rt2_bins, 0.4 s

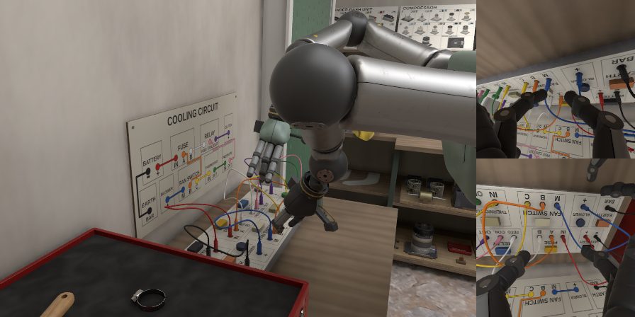R 541 -98 209, 17 13 -98, -3 99 13, 71, tips 0 -45 145, 23 100 132, 0 44 147, -23 103 129. L 463 5 116, 39 -39 -83, 60 79 -9, 23, tips 0 22 145, 23 -103 129, 0 -19 147, -23 -100 131. Base. Camera 337 843 544, 27 -92 -29, -96 -29 1

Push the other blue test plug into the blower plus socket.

0 81 69 117 125 132 145 111 128 128 128 128 128 128 128 128 128 128 128 128 128 128 128 128 128 128 207 128 128 128 128 128 128 128 128 128 128 128 128 128 128 128
